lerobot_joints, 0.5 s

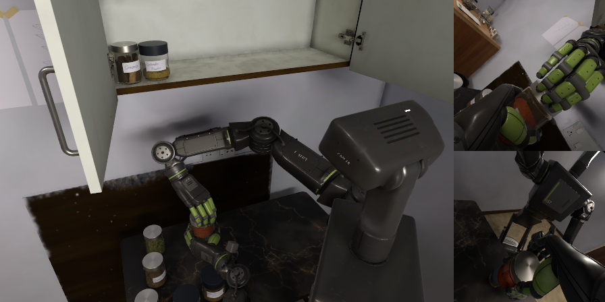R joints 111 20 -119 62 148 -108 -124, 461 -153 353, -8 -4 -100, -95 30 6, 64, tips 14 9 124, 20 87 125, 4 88 125, -12 81 122, -28 83 109. L joints 33 7 -72 103 -44 -53 162, 468 -172 289, 43 -90 1, -90 -43 1, 51, tips 17 -12 123, 20 -80 124, 3 -77 125, -12 -80 122, -29 -96 106. Torso joints 463. Camera 102 461 1000, 35 -78 -51, -91 -41 0
{"right_j1.pos": 111.1, "right_j2.pos": 20.3, "right_j3.pos": -119.2, "right_j4.pos": 62.3, "right_j5.pos": 148.3, "right_j6.pos": -108.3, "right_j7.pos": -124.0, "right_grip.pos": 67, "right_thumb_x.pos": 14.1, "right_thumb_y.pos": 8.6, "right_thumb_z.pos": 124.3, "right_index_x.pos": 20.1, "right_index_y.pos": 87.3, "right_index_z.pos": 125.2, "right_middle_x.pos": 3.9, "right_middle_y.pos": 88.0, "right_middle_z.pos": 125.5, "right_ring_x.pos": -12.2, "right_ring_y.pos": 80.9, "right_ring_z.pos": 121.8, "right_little_x.pos": -27.8, "right_little_y.pos": 83.2, "right_little_z.pos": 109.2, "left_j1.pos": 33.3, "left_j2.pos": 6.8, "left_j3.pos": -72.3, "left_j4.pos": 102.9, "left_j5.pos": -44.0, "left_j6.pos": -52.9, "left_j7.pos": 162.3, "left_grip.pos": 53, "left_thumb_x.pos": 16.8, "left_thumb_y.pos": -12.5, "left_thumb_z.pos": 123.0, "left_index_x.pos": 19.9, "left_index_y.pos": -79.7, "left_index_z.pos": 124.1, "left_middle_x.pos": 3.3, "left_middle_y.pos": -77.0, "left_middle_z.pos": 125.3, "left_ring_x.pos": -12.4, "left_ring_y.pos": -79.7, "left_ring_z.pos": 121.8, "left_little_x.pos": -29.0, "left_little_y.pos": -96.4, "left_little_z.pos": 106.5, "t1.pos": 462.8}

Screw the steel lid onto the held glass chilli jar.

{"right_j1.pos": 112.1, "right_j2.pos": 41.7, "right_j3.pos": -111.1, "right_j4.pos": 85.1, "right_j5.pos": 143.2, "right_j6.pos": -75.1, "right_j7.pos": -70.4, "right_grip.pos": 51, "right_thumb_x.pos": 17.3, "right_thumb_y.pos": 53.0, "right_thumb_z.pos": 112.5, "right_index_x.pos": 20.1, "right_index_y.pos": 59.2, "right_index_z.pos": 121.2, "right_middle_x.pos": 3.8, "right_middle_y.pos": 72.8, "right_middle_z.pos": 123.1, "right_ring_x.pos": -11.1, "right_ring_y.pos": 75.9, "right_ring_z.pos": 121.3, "right_little_x.pos": -27.8, "right_little_y.pos": 83.1, "right_little_z.pos": 109.2, "left_j1.pos": 33.4, "left_j2.pos": 6.9, "left_j3.pos": -72.2, "left_j4.pos": 103.2, "left_j5.pos": -43.5, "left_j6.pos": -53.2, "left_j7.pos": 161.8, "left_grip.pos": 37, "left_thumb_x.pos": 19.5, "left_thumb_y.pos": -56.4, "left_thumb_z.pos": 110.4, "left_index_x.pos": 20.2, "left_index_y.pos": -56.4, "left_index_z.pos": 120.2, "left_middle_x.pos": 4.0, "left_middle_y.pos": -62.9, "left_middle_z.pos": 121.6, "left_ring_x.pos": -12.2, "left_ring_y.pos": -74.8, "left_ring_z.pos": 121.0, "left_little_x.pos": -28.0, "left_little_y.pos": -94.4, "left_little_z.pos": 107.4, "t1.pos": 462.8}
